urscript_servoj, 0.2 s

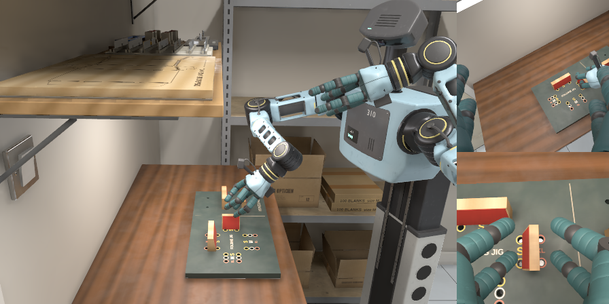R joints 77 23 -98 113 -148 95 19, 493 -49 89, 67 -16 -73, -26 -97 -2, 31, tips 19 -24 131, 19 24 131, -19 25 131, -19 -23 131. L joints 45 72 16 139 -81 84 -78, 377 213 458, 76 -47 -45, -62 -74 -26, 112, tips 19 66 131, 19 -66 131, -19 -66 131, -19 66 131. Torso joints 771. Base. Camera 782 921 635, -25 -90 -35, -96 26 2
servoj([1.3516, 0.3941, -1.7172, 1.9653, -2.5758, 1.6588, 0.3240]) # right
rq_move(183) # right
set_thumb([0.019, -0.024, 0.131]) # right
set_index([0.019, 0.024, 0.131]) # right
set_middle([-0.019, 0.025, 0.131]) # right
set_ring([-0.019, -0.023, 0.131]) # right
servoj([0.7879, 1.2505, 0.2718, 2.4329, -1.4119, 1.4685, -1.3661]) # left
rq_move(0) # left
set_thumb([0.019, 0.066, 0.131]) # left
set_index([0.019, -0.066, 0.131]) # left
set_middle([-0.019, -0.066, 0.131]) # left
set_ring([-0.019, 0.066, 0.131]) # left
set_torso([0.771])
set_base([0.000, 0.000, 0.0000])

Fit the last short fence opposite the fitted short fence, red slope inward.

servoj([1.4410, 0.3382, -1.7360, 1.9265, -2.4127, 1.7507, 0.4782]) # right
rq_move(184) # right
set_thumb([0.019, -0.024, 0.130]) # right
set_middle([-0.019, 0.024, 0.131]) # right
set_ring([-0.019, -0.024, 0.131]) # right
servoj([0.7889, 1.2516, 0.2705, 2.4313, -1.4110, 1.4681, -1.3671]) # left
set_base([0.000, 0.000, -0.0002])
